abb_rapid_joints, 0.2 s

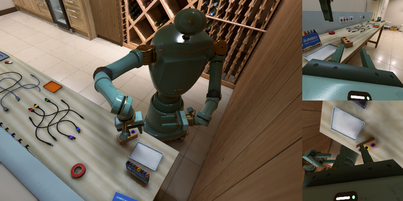R joints 107 57 -78 77 -126 130 159, 555 -377 1006, -3 20 -98, -5 -98 -20, 44. L joints 53 -6 -43 76 112 -69 123, 480 -212 938, -17 -98 -11, -95 19 -23, 50. Torso joints 232. Camera 954 -421 1658, -65 18 -74, 22 97 4
T_ROB_R: MoveAbsJ [107.5,57.1,-78.2,77.4,-126.0,129.9,159.3], vmax, fine, tool0;
T_ROB_R: g_MoveTo 44.0;
T_ROB_L: MoveAbsJ [52.9,-6.5,-42.7,76.2,112.1,-69.0,123.0], vmax, fine, tool0;
T_ROB_L: g_MoveTo 50.0;
Set_torso [232.3];

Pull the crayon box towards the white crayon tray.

T_ROB_R: MoveAbsJ [112.0,57.6,-79.4,78.2,-126.4,133.1,158.2], vmax, fine, tool0;
T_ROB_L: MoveAbsJ [55.0,-5.8,-43.3,80.3,110.5,-68.2,127.6], vmax, fine, tool0;
Set_torso [212.9];
